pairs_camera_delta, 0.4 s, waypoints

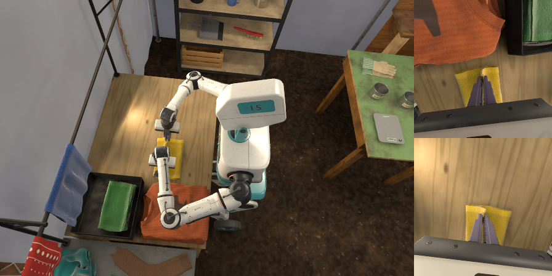R -228 2 1600, -12 45 88, 99 13 7, 7. L -239 177 1511, -12 42 90, -99 -13 -7, 5. Base. Camera 2304, 6 -45 -89

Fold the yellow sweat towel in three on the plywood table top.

R: position x=-11 y=-2 z=-4 rotation rx=+0.0 ry=+0.8 rz=-0.3 grip=+1 | L: position x=-12 y=-2 z=-4 rotation rx=+0.3 ry=+0.7 rz=-0.4 grip=+1
